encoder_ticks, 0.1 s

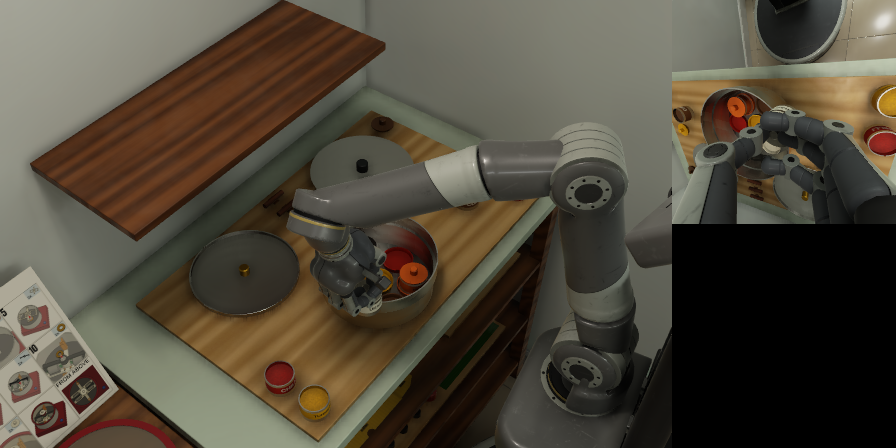R joints 1 7 24 108 -45 93 -75, 466 78 174, -8 -30 -95, 24 92 -31, 9, tips 0 -30 180, 30 -17 152, 0 2 169, -30 -16 152. Torso joints 615. Base. Camera 4 872 1321, 37 -58 -73, -86 -50 -4
2064,2126,2318,3274,1533,3105,1193,9,0,-30,180,30,-17,152,0,2,169,-30,-16,152,615,0,0,2048

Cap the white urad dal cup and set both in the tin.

2080,2118,2313,3278,1527,3068,1091,0,0,-18,177,30,-16,152,0,-11,161,-30,-16,152,616,0,0,2048
